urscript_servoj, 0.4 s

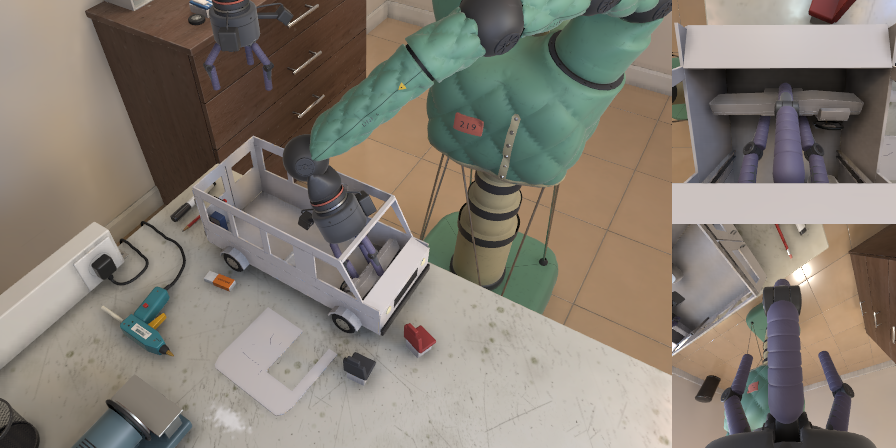R joints 21 14 11 99 -24 52 -7, 470 -401 278, 0 0 -100, 0 -100 0, 102. L joints -26 78 15 45 -44 75 169, 592 -48 65, -1 48 -88, 89 41 22, 41. Torso joints 264. Camera 1129 281 874, -54 -40 -74, -56 83 -4
servoj([0.3651, 0.2418, 0.1866, 1.7234, -0.4196, 0.9032, -0.1174]) # right
rq_move(0) # right
servoj([-0.4617, 1.3653, 0.2582, 0.7915, -0.7716, 1.3012, 2.9567]) # left
rq_move(152) # left
set_torso([0.264])

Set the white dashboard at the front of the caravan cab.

servoj([-0.4706, 1.3747, 0.2550, 0.7840, -0.7926, 1.3296, 2.9700]) # left
rq_move(134) # left
